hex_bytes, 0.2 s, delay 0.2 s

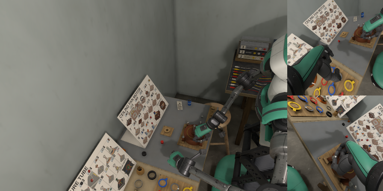R 200 1177 747, 2 100 -1, -100 2 -7, 1, tips 18 36 106, 18 60 108, 6 43 66, -10 40 59, -21 40 53. L 54 1047 539, 16 98 8, 52 -1 -85, 31, tips 16 -15 107, 16 -78 108, 6 -44 75, -10 -40 66, -22 -39 59. Base. Camera 1235, -9 70 71, 99 13 0

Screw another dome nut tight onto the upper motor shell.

7FE7FA7FA7F07FEB08FFF7FB7D18167F882C81980080D7FA80180A7F37FD80C7F8800800800800800800AC2800800800800800800800800800800800800800800800800800800
